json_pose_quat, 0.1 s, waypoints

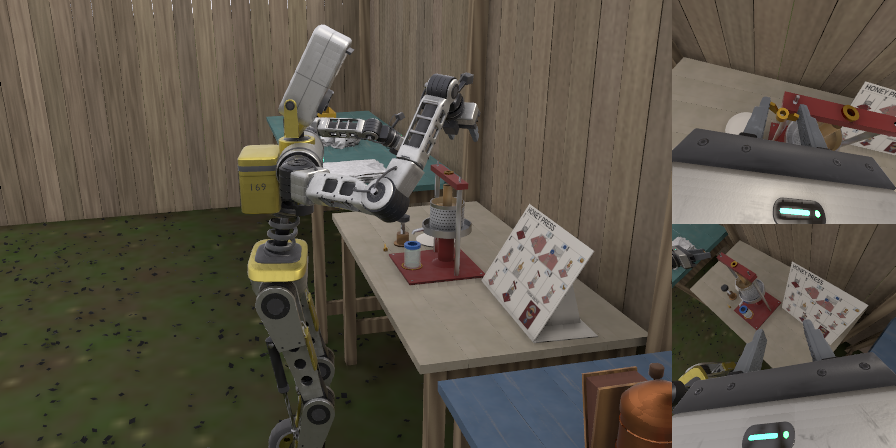R 477 -188 584, 38 65 -66, 87 -50 0, 52. L 457 454 382, 86 16 -48, 19 -98 1, 38. Base. Camera 152 -1862 946, 0 94 -33, 100 -1 -3
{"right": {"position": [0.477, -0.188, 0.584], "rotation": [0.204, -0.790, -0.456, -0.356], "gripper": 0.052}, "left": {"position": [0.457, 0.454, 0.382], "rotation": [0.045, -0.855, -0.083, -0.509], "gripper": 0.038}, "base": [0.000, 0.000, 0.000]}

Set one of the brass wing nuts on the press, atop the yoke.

{"right": {"position": [0.476, -0.188, 0.583], "rotation": [0.205, -0.791, -0.456, -0.354]}, "left": {"position": [0.496, 0.447, 0.394], "rotation": [0.071, -0.851, -0.132, -0.503], "gripper": 0.001}, "base": [0.000, 0.000, 0.001]}
